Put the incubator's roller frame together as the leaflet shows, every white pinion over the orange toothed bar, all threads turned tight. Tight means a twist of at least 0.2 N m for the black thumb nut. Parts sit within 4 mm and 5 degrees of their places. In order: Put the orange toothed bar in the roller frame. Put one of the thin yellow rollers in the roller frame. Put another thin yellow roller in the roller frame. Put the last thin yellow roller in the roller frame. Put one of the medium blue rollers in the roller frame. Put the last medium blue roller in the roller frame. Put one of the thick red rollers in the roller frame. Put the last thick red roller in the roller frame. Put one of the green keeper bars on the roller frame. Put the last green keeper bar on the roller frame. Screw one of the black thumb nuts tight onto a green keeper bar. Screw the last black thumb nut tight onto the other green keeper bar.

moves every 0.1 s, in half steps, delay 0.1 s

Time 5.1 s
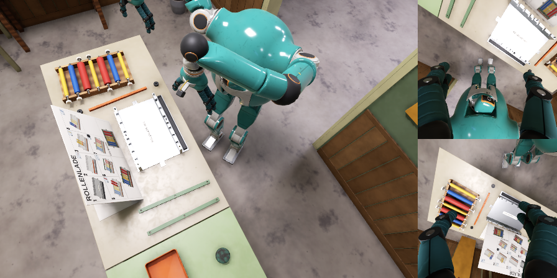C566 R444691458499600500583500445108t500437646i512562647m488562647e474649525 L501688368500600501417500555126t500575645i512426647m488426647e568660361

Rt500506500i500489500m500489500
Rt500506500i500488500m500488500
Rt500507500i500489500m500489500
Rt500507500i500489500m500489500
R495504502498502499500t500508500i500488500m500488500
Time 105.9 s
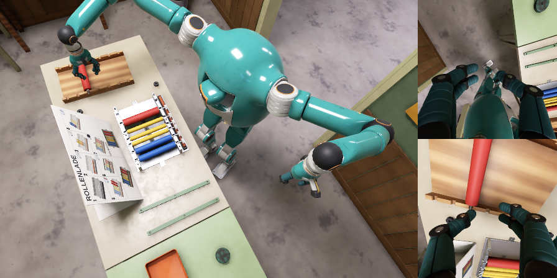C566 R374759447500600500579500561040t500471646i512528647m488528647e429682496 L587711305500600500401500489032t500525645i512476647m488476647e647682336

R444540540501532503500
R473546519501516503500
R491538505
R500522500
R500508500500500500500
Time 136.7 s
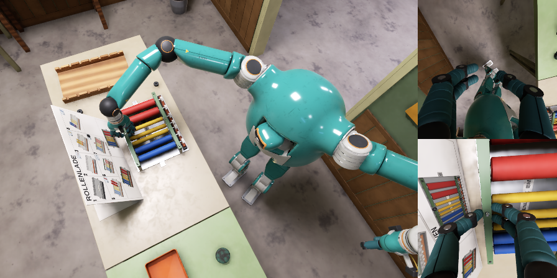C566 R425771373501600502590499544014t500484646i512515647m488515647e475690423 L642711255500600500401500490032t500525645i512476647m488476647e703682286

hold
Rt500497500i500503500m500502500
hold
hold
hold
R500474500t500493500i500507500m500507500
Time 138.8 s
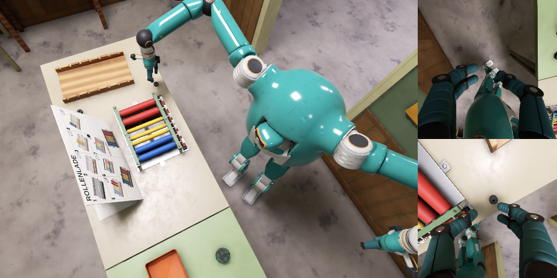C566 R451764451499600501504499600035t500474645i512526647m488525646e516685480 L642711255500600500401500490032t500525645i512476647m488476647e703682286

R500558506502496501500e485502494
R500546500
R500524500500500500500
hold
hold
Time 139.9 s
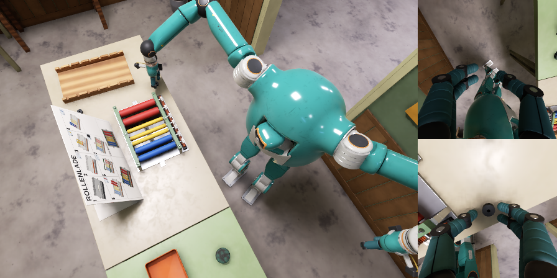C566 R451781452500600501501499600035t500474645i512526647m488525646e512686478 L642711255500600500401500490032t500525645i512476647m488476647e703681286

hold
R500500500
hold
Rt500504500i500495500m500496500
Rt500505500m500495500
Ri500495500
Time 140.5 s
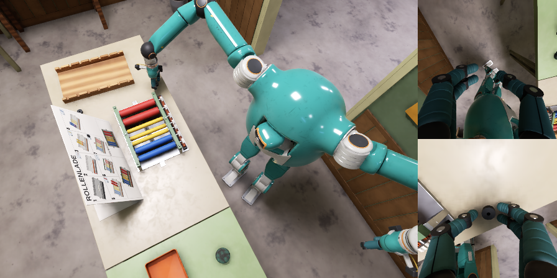C566 R451783452499600501501499600031t500475645i512524647m488524646e511686477 L642711255500600500401500490032t500525645i512476647m488476647e703681286

Rt500505500i500495500m500495500
Rt500505500i500495500m500495500
Rt500505500i500495500m500495500
Rt500505500i500495500m500495500
Rt500501500i500499500m500499500
Rt500506497i500495498m500495498
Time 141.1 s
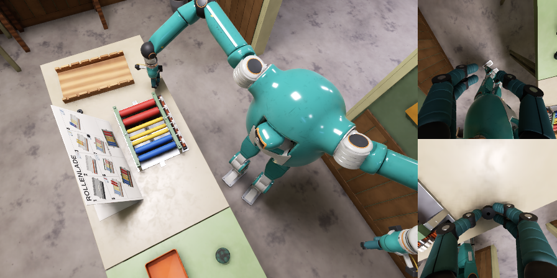C566 R451783452499600501501499600018t500482646i512517647m488518647e511686477 L642711255500600500401500490032t500525645i512476647m488476647e703681286

Rt500512495i500491496m500490496
Rt500517493i500487495m500487495
hold
hold
R500474500
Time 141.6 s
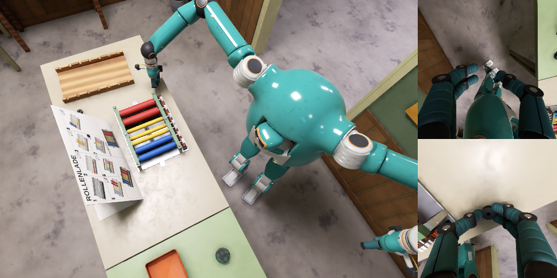C566 R451783452499600501501499600016t500483645i512516646m488517646e511686477 L642711255500600500401500490032t500525645i512476647m488476647e703681286

R501442498e529502519
R503410493500494500500e538502523
R506396481500480500500e532500518
R515418454500452500500e517498507
R524454428500426500500e498500499
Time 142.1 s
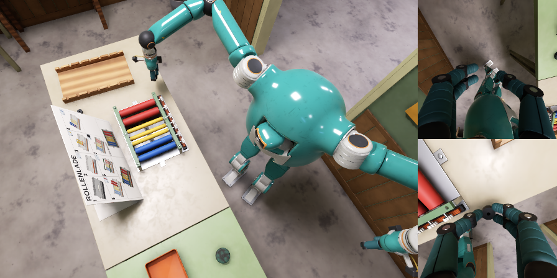C566 R452763449498600501490499600016t500483645i512516646m488517646e517686481 L642711255500600500401500490032t500525645i512476647m488476647e703682286

R527482414501410498500e482500490
R526492413499408497500e474498485
R527500414501408498500e467498480
R528500412500410500500e465498479
R528498412498410499500e461496473
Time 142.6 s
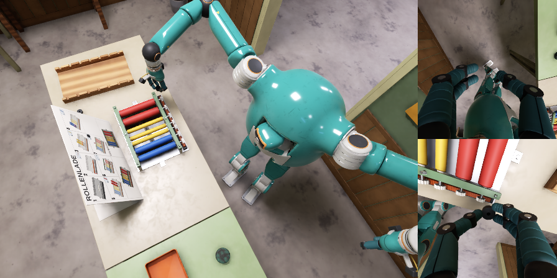C566 R459759427499600501420498560016t500483645i512516646m488517646e513686478 L642711255500600500401500490032t500525645i512476647m488476647e703682286

R527500414499410497500e457494467
R527500414500408500500e455494462
R525500415500410500500e454494459
R525504419500414500500
R525510426498422499500
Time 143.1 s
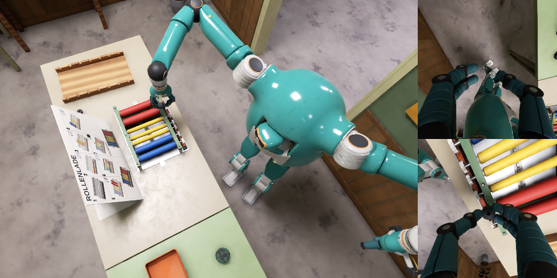C566 R466759403499600501402499481016t500483645i512516646m488517646e502684469 L642711255500600500401500490032t500525645i512476647m488476647e703682286

R516520452498450499500
R506528481500478500500
R502522496
hold
hold
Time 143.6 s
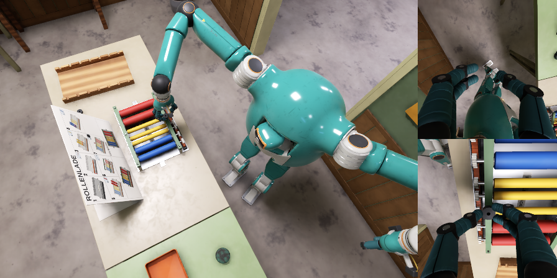C566 R469764395499600500413499451016t500483645i512516646m488517646e494683462 L642711255500600500401500490032t500525645i512476647m488476647e703682286

hold
R500502500
R500506500
R500510500
R500512500
R500512500
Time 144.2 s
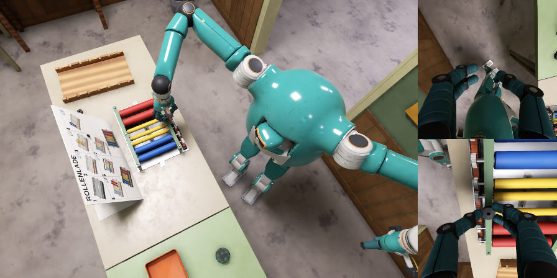C566 R469766395499600500413499451016t500483645i512516646m488517646e494683461 L642711255500600500401500490032t500525645i512476647m488476647e703682286

R500510500
R500506500
R500502500498500499500
hold
hold
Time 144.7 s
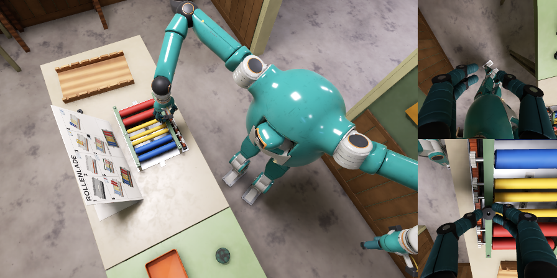C566 R469767395499600500413499451016t500483645i512516646m488517646e494683461 L642711255500600500401500490032t500525645i512476647m488476647e703682286

R501502498501542498500
R499502497501586498500
R499502497500602500500
R501502498500604500500
R501502498500604500500
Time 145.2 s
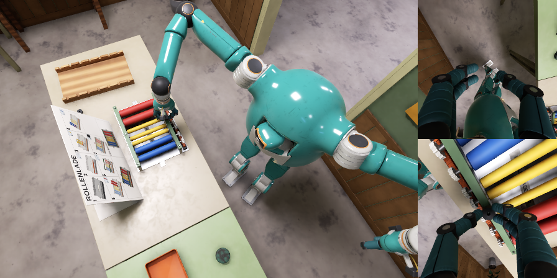C566 R469767394499600500400499507016t500483645i512516646m488517646e494683461 L642711255500600500401500490032t500525645i512476647m488476647e703682286

R499502497500606500500
R498502499500606500500
R498502499500606500500
R500502500500604500500
R500502500500598500500
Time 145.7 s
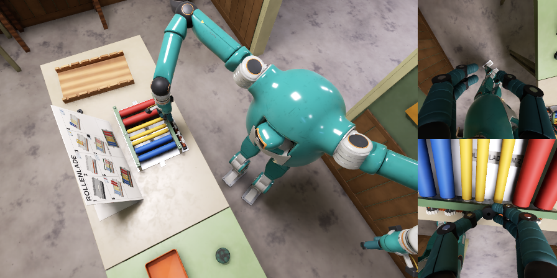C566 R468767394499600500449499586016t500483645i512516646m488517646e493683460 L642711255500600500401500490032t500525645i512476647m488476647e703682286

R500502500500562500500
R500502500500524500500
hold
hold
R501502503t500512496i500491497m500490497
R501502507t500504499i500497499m500497499
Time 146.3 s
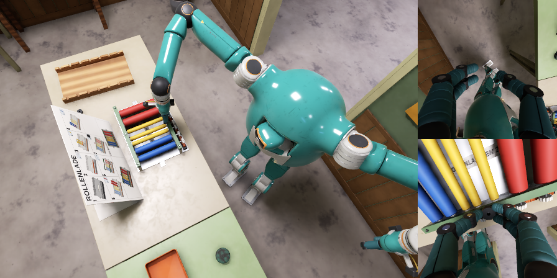C566 R468767394499600500485500599016t500483645i512516646m488517646e493683460 L642711255500600500401500490032t500525645i512476647m488476647e703682286

R500502515t500499500i500501500m500501500
R493502521t500498499i500502500m500503500
R471502518t500499499i500504500m500505500
R450504505t500500499i500505500m500505500
R464504478t500498499i500509500m500507500
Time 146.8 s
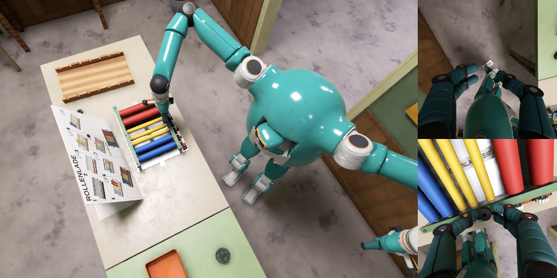C566 R466767396499600500484500599026t500475646i512517646m488519646e494683461 L642711255500600500401500490032t500525645i512476647m488476647e703682286

R496500453
R532498459
R556498485
R570500508
R566500519498500499500m500489499
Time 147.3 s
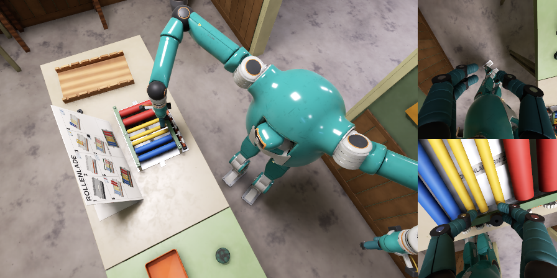C566 R467768390499600501484499599040t500473645i512526646m488535648e490684457 L642711255500600500401500490032t500525645i512476647m488476647e703682286

R543500537
R505500550i500493499m500498500
R469502539i500498500
R443502517m500501500
R433500494
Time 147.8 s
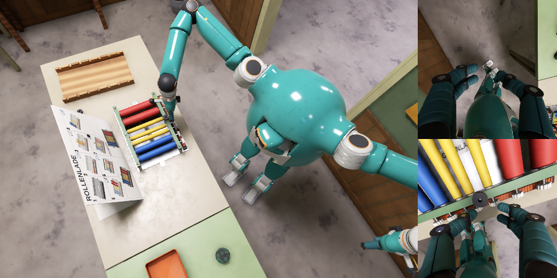C566 R473768399499600500484500599035t500473645i512526646m488525647e498683465 L642711255500600500401500490032t500525645i512476647m488476647e703682286

R431500480
R461502464t500508499
R497500449t500503500
R534498460t500501500
R559498484
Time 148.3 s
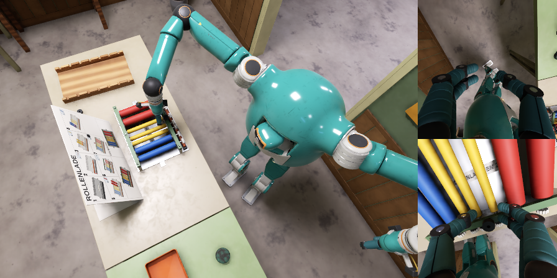C566 R462768392499600500484500599035t500473646i512526647m488526647e490684457 L642711256500600500401500490032t500525645i512476647m488476647e703682286

R571500506
R564500518m500489498
R543502537i500493499
R505500550i500493499m500498500
R468502541i500498500
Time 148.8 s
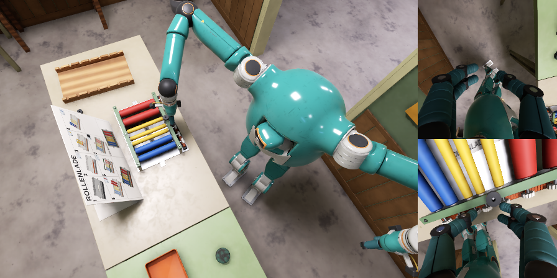C566 R476768394499600500484500599036t500473646i512528647m488525646e495683462 L642711255500600500401500490032t500525645i512476647m488476647e703682286

R443502517m500501501
R433502494m500501500
R431500480
R461502464t500508499
R497500449t500503499
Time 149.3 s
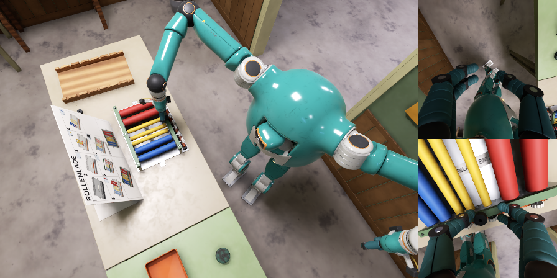C566 R463768397499600500484500599038t500471646i512526647m488526647e494684461 L642711255500600500401500490032t500525645i512476647m488476647e703682286

R534498460t500501500
R559498484t500499500
R569500505
R564500518m500490499
R541500537
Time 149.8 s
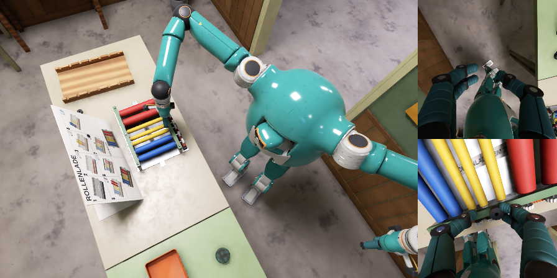C566 R470768391498600500484500599041t500473646i512532648m488531647e492684458 L642711256500600500401500490032t500525645i512476647m488476647e703682286

R507500551i500493498m500498500
R469502539i500498499
R444502515
R433500494
R432500482t500504499
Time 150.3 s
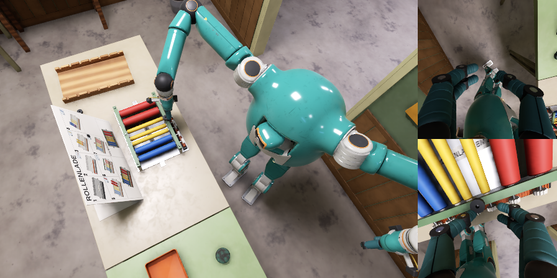C566 R470768399500600499484501599039t500469646i512525646m488525647e497683464 L642711256500600500401500490032t500525645i512476647m488476647e703682286

R461502464t500508499
R498500447t500503499
R534498460t500501500
R556498485
R571500506t500499500
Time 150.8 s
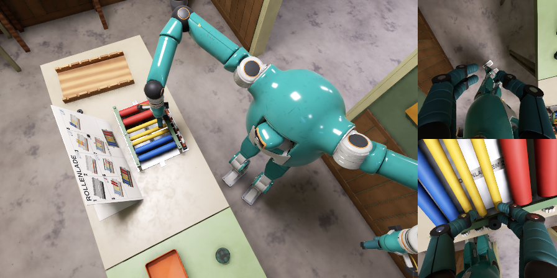C566 R464768390499600500484500599037t500474645i512526646m488530647e490685456 L642711255500600500401500490032t500525645i512476647m488476647e703682286

R566500519m500490498
R543502537m500493498
R505500550i500493499m500498499e535498541
R469500539i500498500
R443502517m500501501
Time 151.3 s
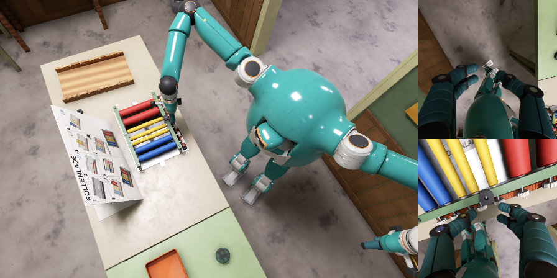C566 R475768397499600500484500599035t500473645i512526646m488525646e497683464 L642711255500600500401500490032t500525645i512476647m488476647e703681286

R434504496
R432502480
R461502464t500508499
R497500449t500503500
R534498460t500501500
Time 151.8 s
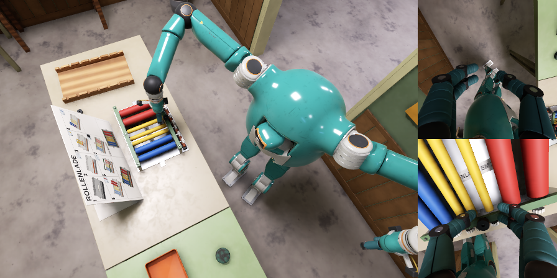C566 R461768395499600500484500599036t500472645i512526646m488526647e492684458 L642711255500600500401500490032t500525645i512476647m488476647e703681286

R558498485
R571500506
R564500518m500490498
R542500535
R505500550i500493499m500498500
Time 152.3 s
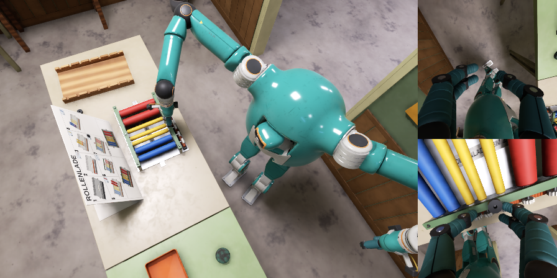C566 R474768392499600500484500599039t500473645i512531647m488527647e493683460 L642711256500600500401500490032t500525645i512476647m488476647e703681286

R468502541i500498500m500501500
R443502517m500501500
R434502492
R431500480
R461502464t500508499
